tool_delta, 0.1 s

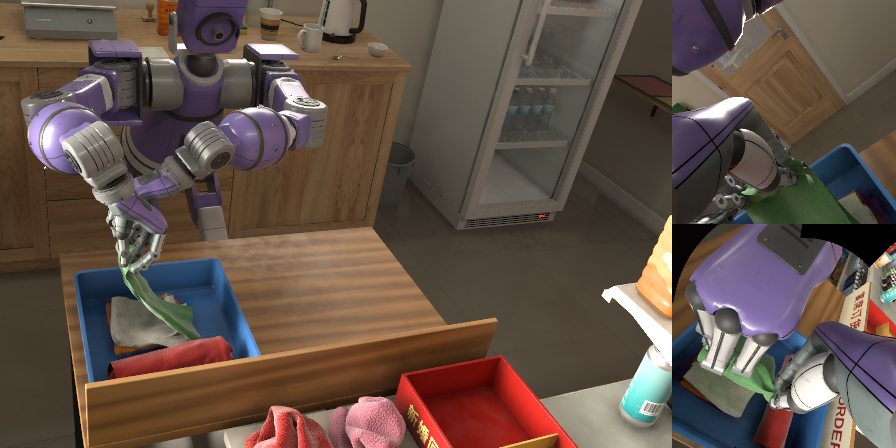R -240 725 984, -17 97 -16, 90 22 38, 0, tips 15 36 126, 22 51 126, 4 51 127, -13 47 121. L -272 728 1063, -16 97 -19, 90 22 37, 0, tips 13 -36 125, 20 -49 125, 4 -50 126, -12 -47 122. Base. Camera 927, 8 52 85, 99 -16 0

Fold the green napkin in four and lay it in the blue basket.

R500498500t502522492i499491496m500493496r500500500 L499498500500500500500t504481494i499511496m501505497r500500500 B500500500
